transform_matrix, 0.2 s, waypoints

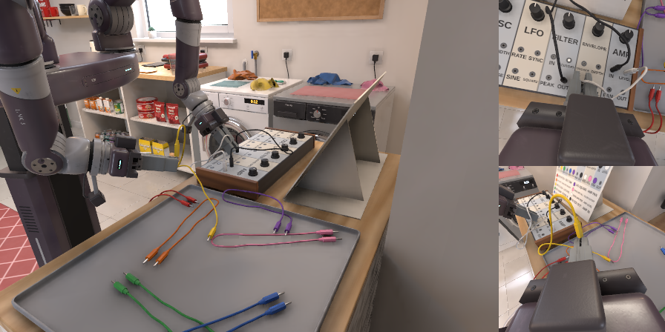R 385 -242 1010, 77 55 -32, 62 -78 14, 2. L 450 47 935, 62 -21 -76, -33 -94 0, 10. Base. Camera 655 -826 1286, -16 89 -42, 99 16 -3
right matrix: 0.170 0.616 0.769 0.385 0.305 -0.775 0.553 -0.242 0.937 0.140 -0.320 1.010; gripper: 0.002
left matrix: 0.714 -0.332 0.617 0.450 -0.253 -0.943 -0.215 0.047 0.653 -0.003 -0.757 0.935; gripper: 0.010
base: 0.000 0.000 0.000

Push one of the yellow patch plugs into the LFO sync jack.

right matrix: 0.091 0.642 0.762 0.373 0.098 -0.767 0.634 -0.228 0.991 0.017 -0.133 1.005; gripper: 0.000
left matrix: 0.712 -0.345 0.612 0.451 -0.261 -0.939 -0.225 0.045 0.652 0.001 -0.758 0.936; gripper: 0.000
